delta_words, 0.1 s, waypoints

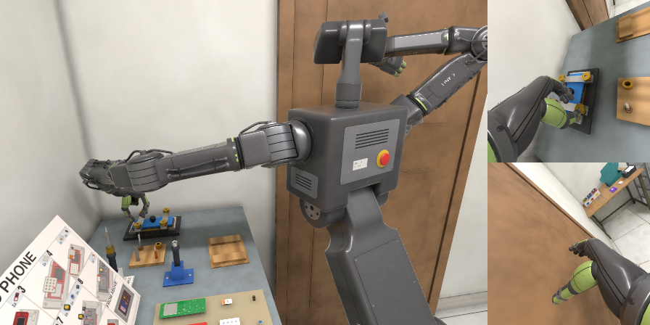R 516 -8 1129, 9 14 98, 97 20 -12, 96, tips 15 -12 123, 21 106 124, 4 106 125, -13 107 122, -28 104 102. L -393 494 912, 0 100 1, -68 0 -73, 25, tips 23 -28 124, 23 -67 124, 6 -68 125, -10 -43 56, -22 -42 51. Base. Camera 578, -1 32 95, 100 2 0

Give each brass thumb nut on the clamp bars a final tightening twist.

R near 1 L left 5 up 10 away 30 ccw 37 open 7t493504500i500497501m500498500r500502508l501502508 B500500500
